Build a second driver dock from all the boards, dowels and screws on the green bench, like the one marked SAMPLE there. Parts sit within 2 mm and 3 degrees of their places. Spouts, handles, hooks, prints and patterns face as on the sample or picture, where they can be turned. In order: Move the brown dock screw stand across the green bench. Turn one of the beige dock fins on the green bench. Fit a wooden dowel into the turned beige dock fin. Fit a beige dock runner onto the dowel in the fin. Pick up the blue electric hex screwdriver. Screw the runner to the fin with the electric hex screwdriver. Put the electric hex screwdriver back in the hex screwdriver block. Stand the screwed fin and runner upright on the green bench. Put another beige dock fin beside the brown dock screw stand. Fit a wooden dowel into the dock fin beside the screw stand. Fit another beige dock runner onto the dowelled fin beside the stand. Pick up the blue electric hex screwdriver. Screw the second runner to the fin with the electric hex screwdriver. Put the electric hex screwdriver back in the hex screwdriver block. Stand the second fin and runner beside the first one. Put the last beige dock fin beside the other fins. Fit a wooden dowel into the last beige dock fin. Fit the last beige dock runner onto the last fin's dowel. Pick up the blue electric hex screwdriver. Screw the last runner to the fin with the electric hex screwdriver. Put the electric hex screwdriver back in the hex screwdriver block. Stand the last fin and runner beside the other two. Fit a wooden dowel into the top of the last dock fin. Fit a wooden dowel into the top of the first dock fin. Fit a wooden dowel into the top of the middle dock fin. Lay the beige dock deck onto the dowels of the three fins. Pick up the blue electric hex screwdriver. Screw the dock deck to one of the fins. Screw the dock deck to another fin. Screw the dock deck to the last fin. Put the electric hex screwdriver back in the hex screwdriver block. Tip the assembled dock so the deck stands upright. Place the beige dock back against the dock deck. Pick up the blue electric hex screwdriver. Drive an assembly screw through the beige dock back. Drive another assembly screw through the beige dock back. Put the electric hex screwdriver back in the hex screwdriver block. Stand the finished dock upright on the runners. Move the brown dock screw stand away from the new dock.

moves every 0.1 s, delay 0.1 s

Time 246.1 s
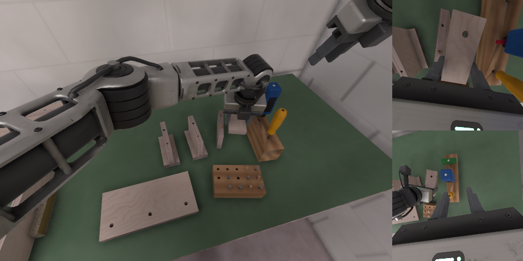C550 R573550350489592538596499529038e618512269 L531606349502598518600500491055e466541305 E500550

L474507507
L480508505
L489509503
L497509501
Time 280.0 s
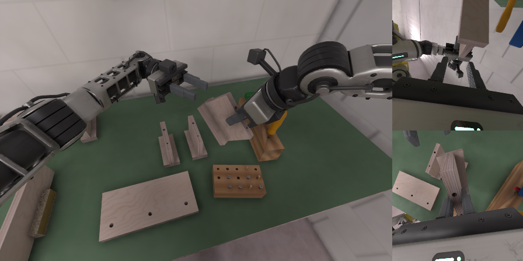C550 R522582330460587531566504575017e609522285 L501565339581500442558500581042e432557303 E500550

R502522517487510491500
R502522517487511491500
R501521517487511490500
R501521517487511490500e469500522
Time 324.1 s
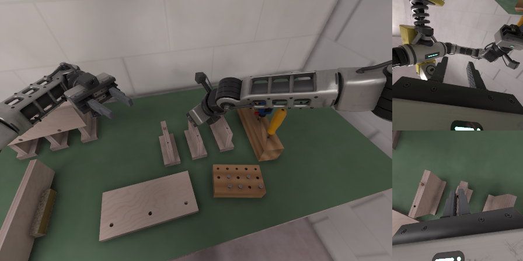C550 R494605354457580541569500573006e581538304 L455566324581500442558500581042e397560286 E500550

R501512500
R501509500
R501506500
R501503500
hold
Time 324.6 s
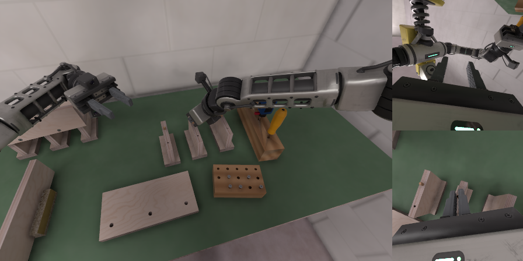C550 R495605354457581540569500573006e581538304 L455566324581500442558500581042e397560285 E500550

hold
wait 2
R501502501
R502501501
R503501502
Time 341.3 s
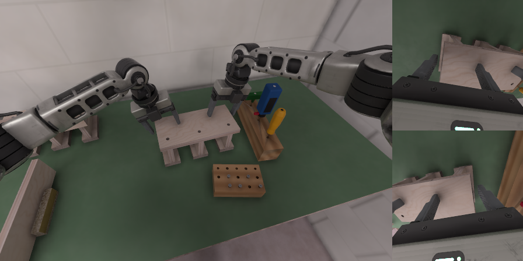C549 R521607363478598495593522529085e572538309 L472607348523597509593476527085e408562294 E500550

R500518500 L499521499
R500512500 L499514499
R501506500 L499507499
R501501500 L499502500
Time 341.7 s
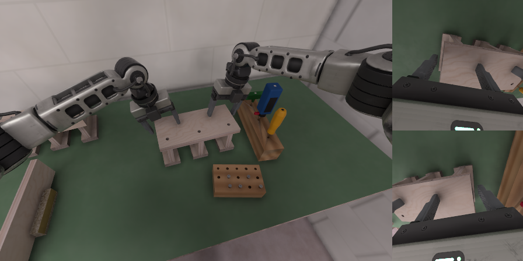C550 R521607361479598494593521529085e572537307 L472607346521598507593478528085e408561294 E500550

R500501500 L499502500
R500501500 L499502500
hold
hold
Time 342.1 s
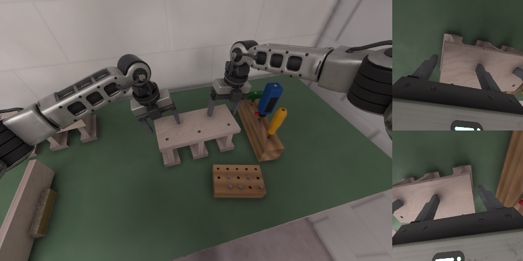C550 R521607361482598495594518529085e572536307 L472606346518598506594481528085e409561294 E500550

R500492500 L499493500
R500482500 L499484500
R500476501 L500477500
R500478500 L500478499
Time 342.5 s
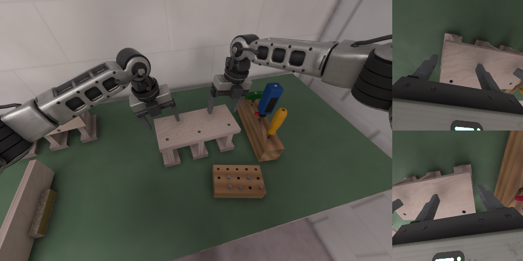C550 R521600361483598495594518529085e573533307 L472601345517598505594483529085e409558295 E500550

R500487500 L500486500
hold
L500500500
R500500500
R501500499500500500460
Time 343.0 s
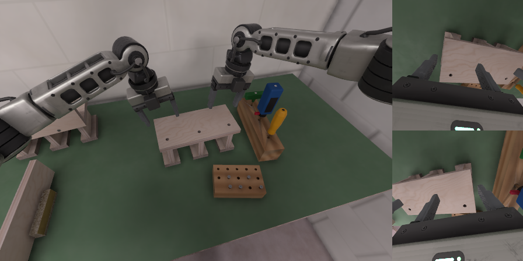C550 R521597361483598495594518529085e573531307 L472597345516599505594483529085e409557296 E500550

R502499494502501499460
R504497487505503499460
R507494476510506499460
R509493467513508499460
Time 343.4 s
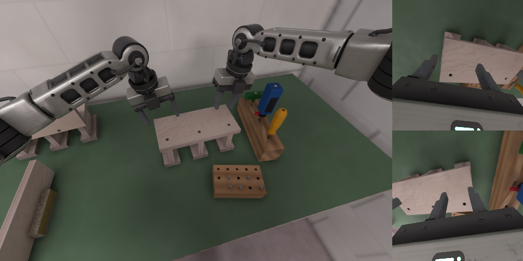C550 R522596357484599501595515527030e582528304 L472597345517598505594483529085e409557296 E500550

R509494460514508498484
R507495455515509498500e531483481
R504497452516510498500
R501501452516510498500
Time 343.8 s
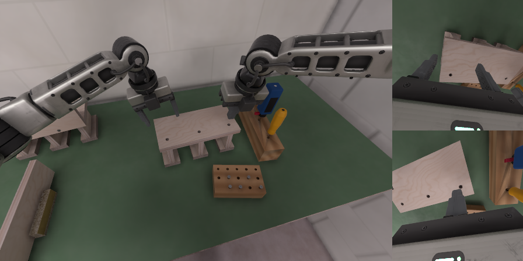C550 R526593340489596525598507517000e596521296 L472597345517598505594483529085e409557296 E500550

R497510458516510498500
R493519466516510498500
R489528482517510498500
R486535501517511499500e464535520
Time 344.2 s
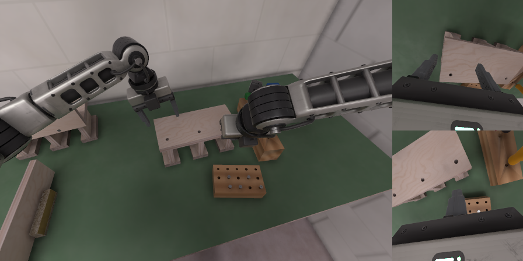C550 R524598324497588548600502504000e592528299 L472597345516599505594483529085e409557296 E500550

R485537516516510499500e461537517
R488535526516509499500e464533512
R493529527512507499500
R498522523507504499500
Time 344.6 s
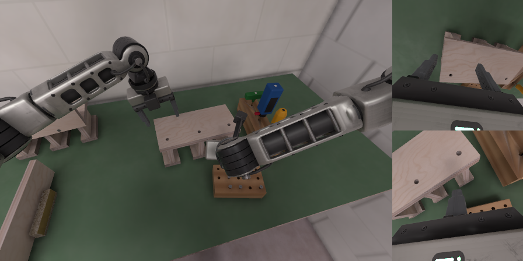C550 R519614331507574567599500489000e578541304 L472597345516599505594483529085e409557296 E500550

R501516518504502499500
R503513514
R504509510
R504505506
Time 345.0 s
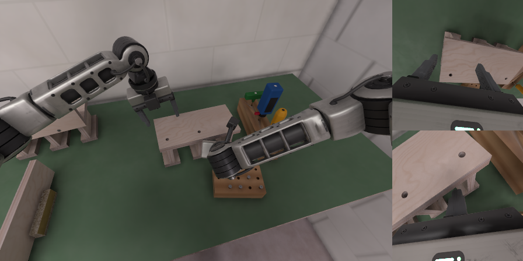C550 R519620338510570571599500487000e576545304 L472597345516598505594483529085e409557296 E500550

R504502503
R505500502
R505500502
R504500502
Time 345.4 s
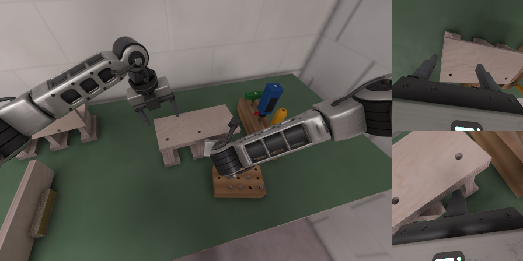C550 R521621339509570570599500487000e578545303 L472597345516598505594483529085e409557296 E500550

R503500501
R503500501
R502500500
hold
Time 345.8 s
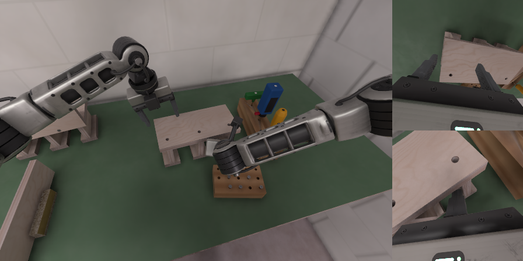C550 R522621340509570570599500487000e579545303 L472597345516598505594483529085e409557296 E500550

hold
R501500500
R502500500
hold
hold
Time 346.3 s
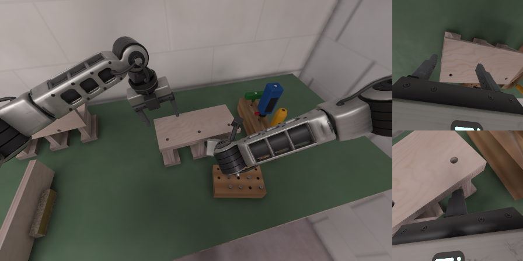C550 R523621340509570571599500487000e579544303 L472597345516598505594483529085e409557296 E500550

hold
R498500499
R495499498
R490496494
R487493489
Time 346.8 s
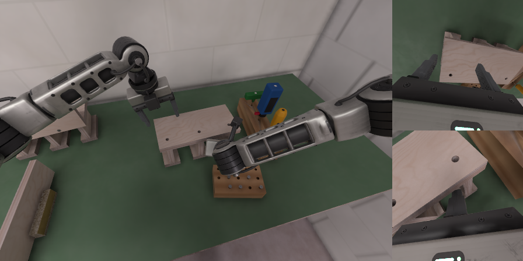C550 R521620339510570570599500487000e578545303 L472597345516599505594483529085e409557296 E500550

R487488484e491496504
R489485482
R492487486
R495492490
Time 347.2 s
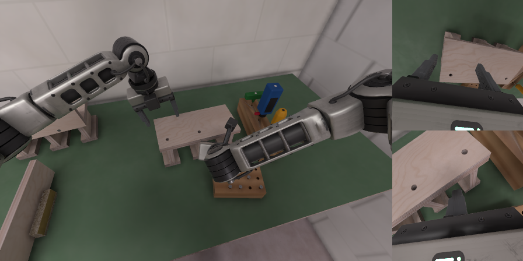C550 R516615332509570570599500487000e574544305 L472597345516598505594483529085e409557296 E500550

R498496495
hold
hold
hold
R501494497498500500540 L500501500501500498460
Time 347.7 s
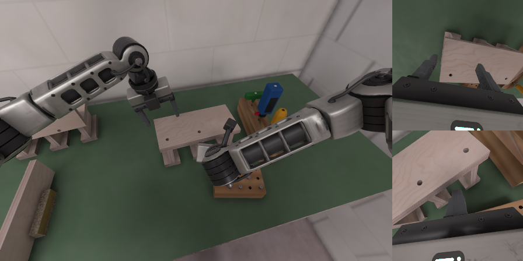C550 R516614331509570570599500487000e574544305 L472597345516598505594483529085e409557296 E500550

R502486492496499500540 L499502500502500494460
R505473485493498500540 L497504500503500489472
R509463480490497500527e521470497 L496506499504500485500
R514456479488496500500e528462493 L496506499506500482500
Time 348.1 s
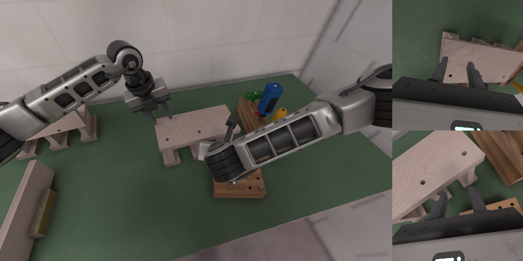C550 R517606326508576565599499489060e580536304 L471598345527596508592471528042e403560291 E500550

R518453481488496500500 L495506499506500481500
R525454488487496500500 L495506499506500481500
R530456496487496500500 L495506499506500481500
R535461505487496500500 L496506499506500481500
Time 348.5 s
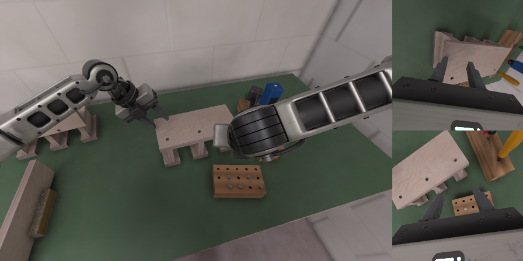C550 R526586320504586551600498495064e596521296 L469601345552584516580445524042e394565279 E500550

R538466513487496500500 L495506499505500481500
R539474524487496500500 L495509499505500481500
R539481531487495500500 L494511499505500481500
R536488537487495500500e509496489 L494506500506500481500
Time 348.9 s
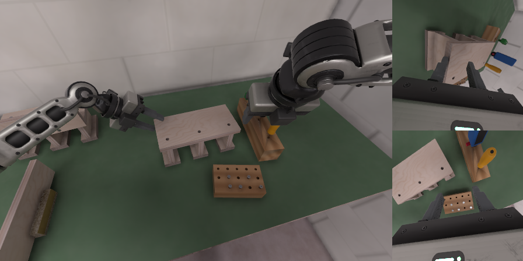C550 R542573327501594534600498501064e610517283 L467603344573564522561423519042e390570268 E500550

R533493541487496499500 L493504499506500481500
R528499546487496499500 L493504499506500481500
R523503548488496499500 L493505499506500481500
R516506548489496500500 L493504499506500481500
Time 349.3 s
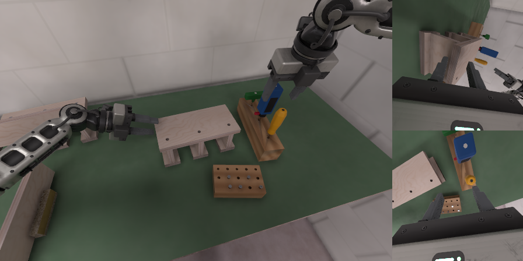C550 R555571345500599515600499508064e606516287 L464605344588539527537408512042e393578260 E500550

R510508545490496500500 L493503498506500481500
R504508534492497499500 L493503498506500482500
R501505521495498499500 L493503498506500483500
R500502510 L495502498504500487500
